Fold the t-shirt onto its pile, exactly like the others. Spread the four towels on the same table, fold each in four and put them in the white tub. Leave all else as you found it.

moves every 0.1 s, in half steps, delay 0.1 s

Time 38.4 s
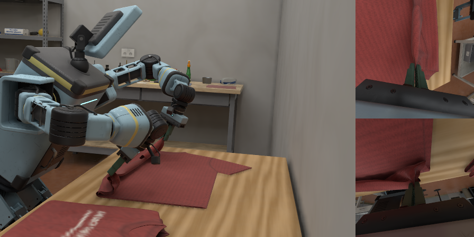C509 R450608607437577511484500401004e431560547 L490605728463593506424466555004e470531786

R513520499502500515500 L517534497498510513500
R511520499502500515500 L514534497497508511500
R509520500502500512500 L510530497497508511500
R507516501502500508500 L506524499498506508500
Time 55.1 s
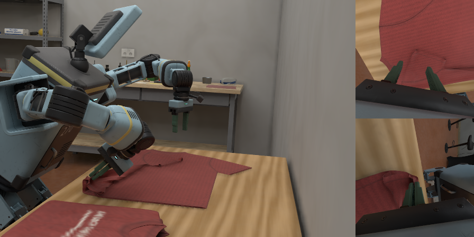C509 R435613609429569512432428511003e430546546 L507592718501600500442500419060e470529785

R519510494
R521508493
R524504494
R524502494e511494508
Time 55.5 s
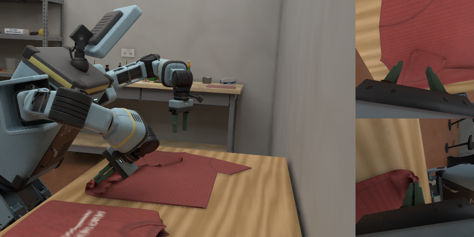C509 R440615607429569512432428511003e431547547 L507592718501600500442500419060e470529785

R520502495
R517502497
hold
hold
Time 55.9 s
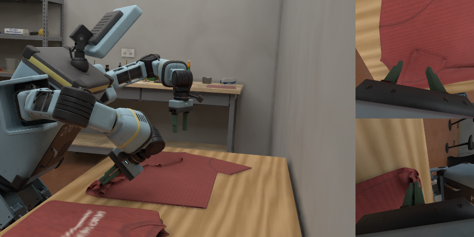C509 R444615606429569512432428511003e434547549 L507592718501600500442500419060e470529785

hold
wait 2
R506498499
R512496498
R517494497501500502500
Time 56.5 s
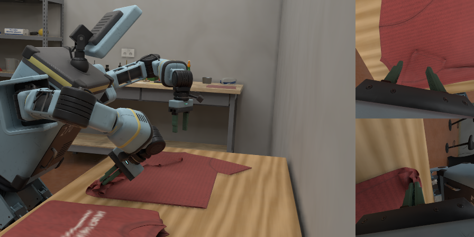C509 R444615606429569512432428511003e434547549 L507592718501600500442500419060e470529785

R519494496
R522496494499500503500
R524496494499500503500
R527498494
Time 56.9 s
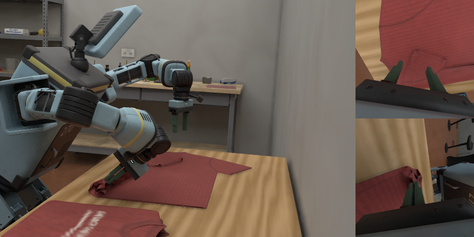C509 R449614605428568512433427511003e436547551 L507592718501600500442500419060e470529785

R525500495501500502500
R524502494
R524504494
R525506495
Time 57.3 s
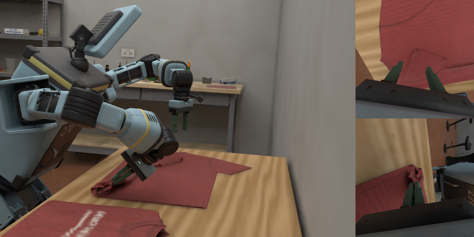C509 R454613604427567512434426511003e438548553 L507592718501600500442500419060e470529785

R525508495e514502513
R522510494e515498515
R518510495e510500510
R516508496e509506509
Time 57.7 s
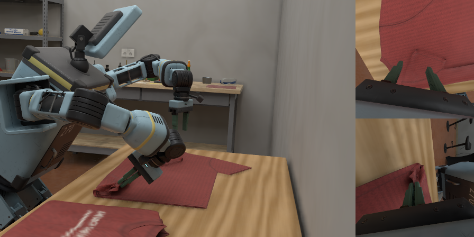C509 R460615603427567512434426511003e441548555 L507592718501600500442500419060e470529785

R510506497
R506502499
hold
hold
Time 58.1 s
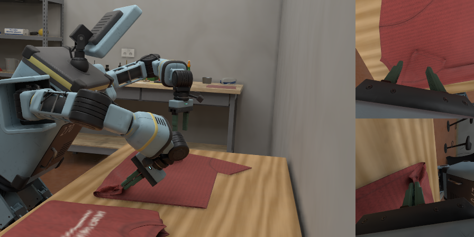C509 R462616602427567512434426511003e443549557 L507592718501600500442500419060e470529785

hold
hold
R500500500500500500513
hold
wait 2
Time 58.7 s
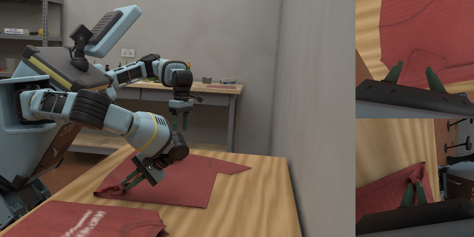C509 R462616602427567512433426511016e443549557 L507592718501600500442500419060e470529785

hold
hold
R506496499
R519488496499500498500
R526480497499498494500
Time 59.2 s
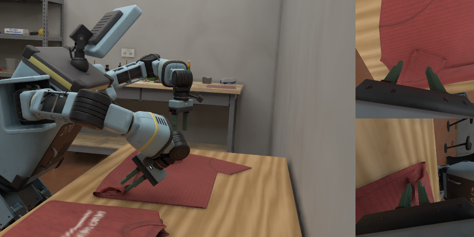C509 R463616602427567512433426511016e443549557 L507592718501600500442500419060e470529785

R523476496500496488500
R515476498503492485500
R504476500507484480500
R497474504511480475500
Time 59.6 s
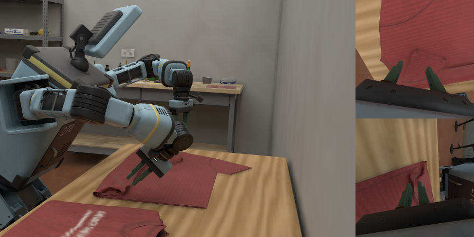C509 R467611601434574510426433507016e443546557 L507592718501600500442500419060e470529785

R492476507510478474500
R489478509510478474500
R487482510511478475500
R485486511511478475500e467482477
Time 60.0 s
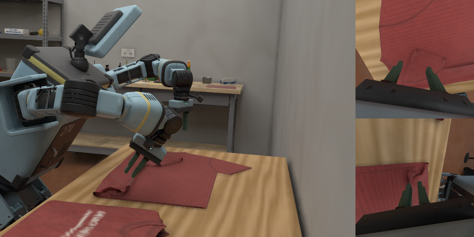C509 R466605603449586506415450488016e437542552 L507592718500600500442500419060e470529785

R485492511510478474500
R485496511510476476500
R484498509507474480500
R483502510504472479500
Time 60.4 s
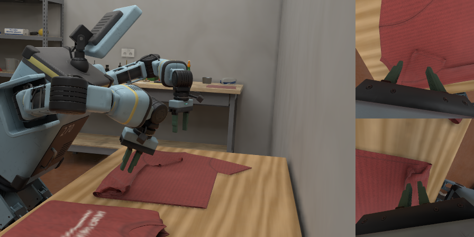C509 R462604605465593505411468469016e430539548 L507592718500600500442500419060e470529785

R481502511503470480500
R481502511504470482500
R479504512504470482500
R477508513503470480500
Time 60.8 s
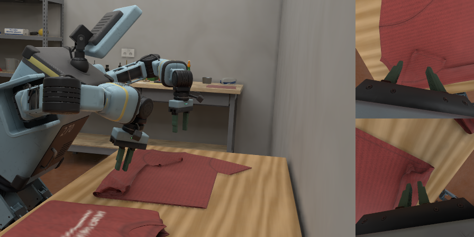C509 R458605607479598501417482448016e426539545 L507592718501600500442500419060e470529785

R476510514503470480500e483498491
R476512514504472482500e483500491
R477512513503474485500e485504490
R480512509502478487500
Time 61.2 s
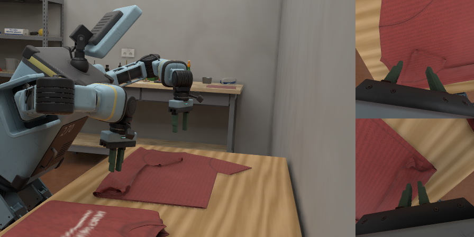C509 R453607610493600499429495430016e422539543 L507592718500600500442500419060e470529785

R486510508501484490500
R491506505502490495500
R495504503
hold
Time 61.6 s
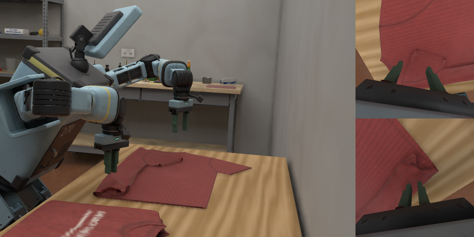C509 R450609612500600500437500423016e420541542 L507592718501600500442500419060e470529785

R500500500
hold
R502504503500504500500
R503512510500510500500
R505522513500516500500
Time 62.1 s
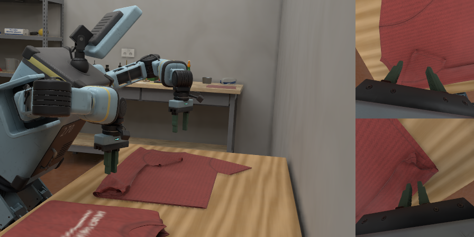C509 R450609612500600500436500423016e421541542 L507592718501600500442500419060e470529785

R507526512499520498500
R508528509499524498500
R510526506500528500500
R512524498500526500500
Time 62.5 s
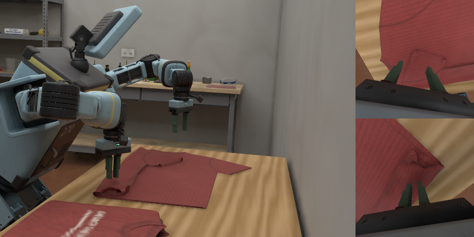C509 R451615615500600500425500434016e426543544 L507592718501600500442500419060e470529785

R515522485500520500500e495506496
R516518475500514500500
R518512471502510499500
R519506469500506500500
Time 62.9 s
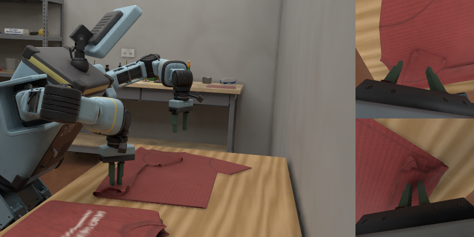C509 R455619612500600500415500447016e425545544 L507592718501600500442500419060e470529785

R519502469
R519502469
R519502469
R519500469
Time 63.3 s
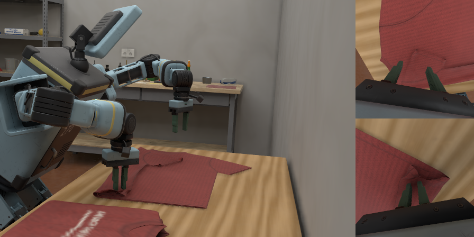C509 R459620605500600500414500449016e421547541 L507592718501600500442500419060e470529785

R519500469
R519500469
R518502467
R516502468
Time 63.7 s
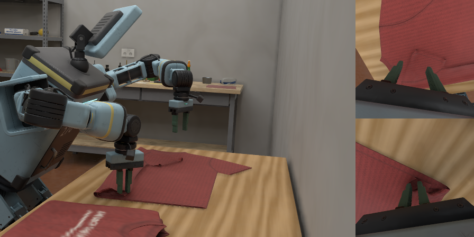C509 R463620598500600500414500449016e417547539 L507592718501600500442500419060e470529785

R518500467
R519500469
R519500473e495496498
R521498477499502498500e497494499
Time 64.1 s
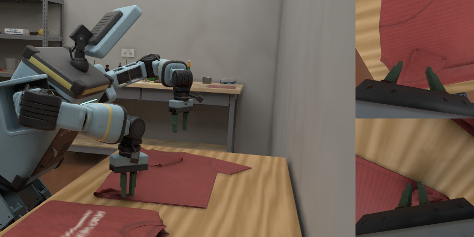C509 R467621591500600500414500449016e414548538 L507592718501600500442500419060e470529785

R523492480499506498500e500496500
R523484480500508500500e500496500
R524478482500508500500e504492503
R524476486500506500500e507486505
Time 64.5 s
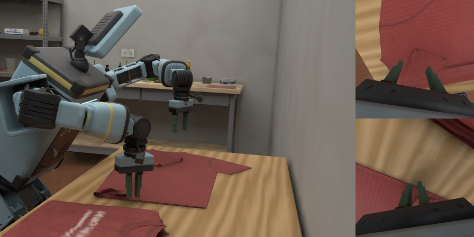C509 R472619586500600500412500452016e414547538 L507592718501600500442500419060e470529785

R526474490500508500500e510488506
R527476492500510500500e513494507
R528480493500514500500e517490509
R529484495500518500500
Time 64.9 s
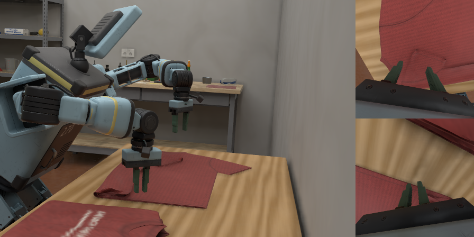C509 R478613583500600500409500458016e416545539 L507592718500600500442500419060e470529785

R530484497500518500500
R531484499500518500500
R531484499500518500500
R531486499500518500500
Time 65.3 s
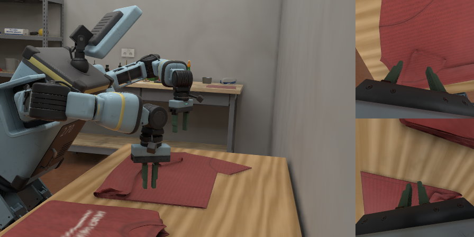C509 R484609582500600500404500471016e420543541 L507592718501600500442500419060e470529785

R532486500499518498500
R534486504499518498500
R535488506500518500500
R533490506500516500500
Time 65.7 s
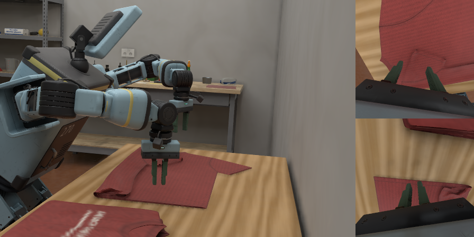C509 R492606583500600500401500485016e425542544 L507592718501600500442500419060e470529785

R532490507500516500500
R527490508500514500500
R520494507500510500500
R511498503
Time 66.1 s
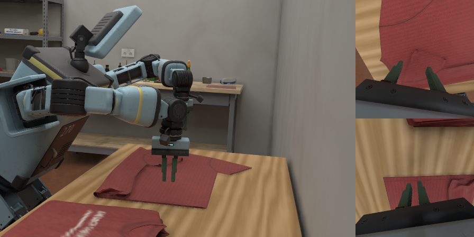C509 R499604584500600500400500497016e431541548 L507592718501600500442500419060e470529785

hold
R502500499
hold
R500500500
B505500500
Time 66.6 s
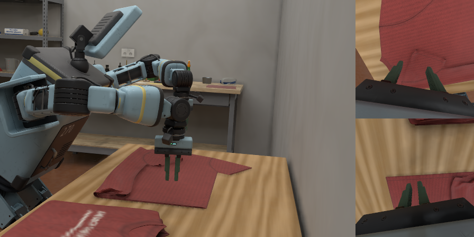C509 R500604585500600500400500499016e432540549 L507592718501600500442500419060e470529785

B517500500
B531500500
B538500500
B535500501
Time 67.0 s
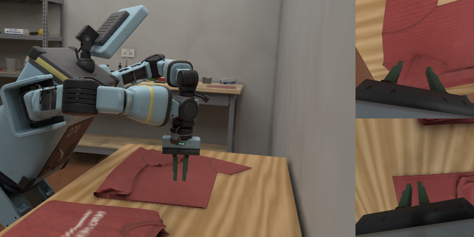C509 R509603583500600500400500499016e439540548 L515592716501600500442501419060e477529784

B522500501
hold
hold
hold
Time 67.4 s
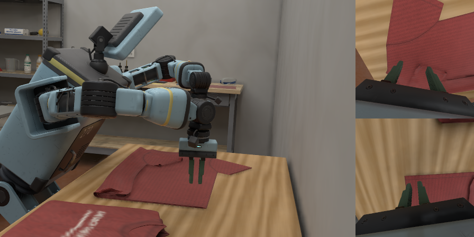C509 R518604582500600500400500498016e450540546 L524593715500600500442500419060e487529782

hold
hold
hold
hold
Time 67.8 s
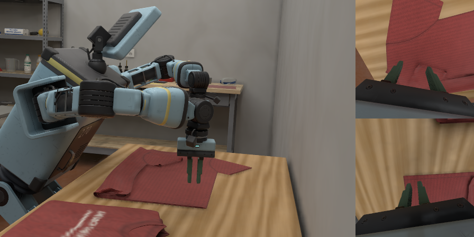C509 R517604582500600500400500498016e449540546 L523592715500600500442500419060e487529782

hold
L501500502
L501500506
L500498512
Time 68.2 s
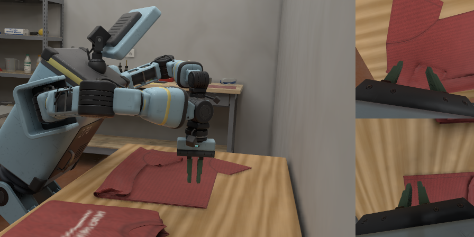C509 R517604582500600500400500498016e449540546 L523592715500600500442500419060e487529783

L500494516
L501494522503502501500e489490509
L502494529e485486511
L501490534e480488518
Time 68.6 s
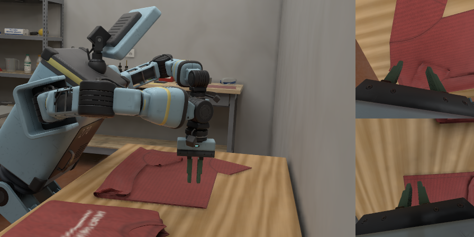C509 R517604582500600500400500498016e449541546 L523591720500600501441501419060e485528785

L498490538e476490523
L498490542501502502500e474492524
L497490548e473492525
L494488551501502502500e468494529
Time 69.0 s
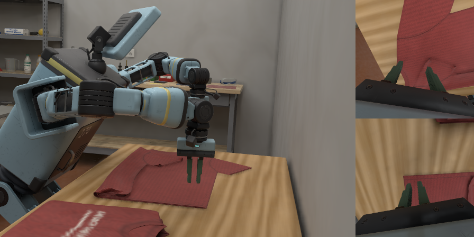C509 R517604582500600500400500498016e449541546 L523589729500600501441501420060e480526789

L490488552499502503500e466494528
L488490552497502504500e462496530
L486492553496504505500e460500534
L483494555493504504500e457502533
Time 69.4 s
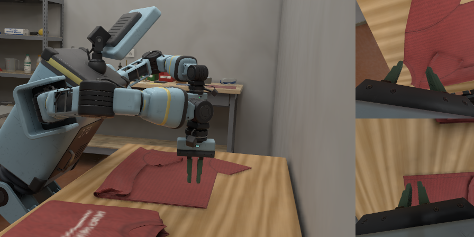C509 R517604582500600500400500498016e449541546 L521587740498600500439498421060e472525796

L479496553491504505500e453508535
L477496549490506506500e455514534
L474500544487508505500e455520534
L470504540484510504500e454524533
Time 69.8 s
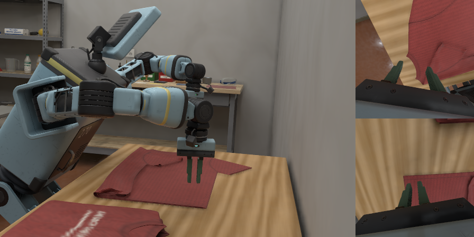C509 R517604582500600500400500498016e449541546 L516586752494599492436490424060e462527804

L467508535482512505500e456530532
L466512526480514505500e459538530
L468514516477516504500e462540526
L468516509474520503500e469548522
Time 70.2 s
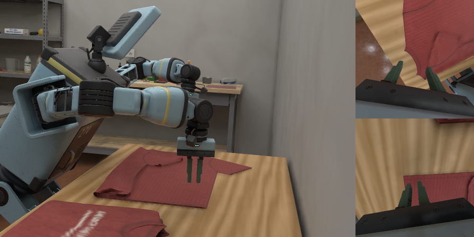C509 R517604582500600500400500498016e449540546 L509588758489597478429476433060e452534812

L469518497471522502500e472556520
L468520488470524500500e477556515
L469520478468528500500e485560511
L472518467464530497500e492566507
